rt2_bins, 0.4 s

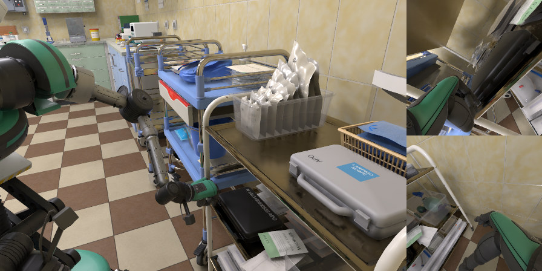R 563 -53 646, 26 70 -67, 84 -51 -21, 96, tips 15 -12 123, 21 106 124, 4 106 125, -13 107 122, -28 104 102. L 518 440 488, 4 54 -84, -67 -61 -42, 0, tips 21 -44 81, 17 -48 125, 6 -43 75, -10 -40 66, -22 -39 60. Camera 799 -288 1094, -36 84 -40, 93 38 -4

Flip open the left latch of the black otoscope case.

0 128 128 128 128 128 128 0 128 128 128 128 128 128 128 128 128 128 128 128 128 128 128 126 127 128 128 128 128 255 128 128 128 128 128 128 128 128 128 128 128 128 128 128 128
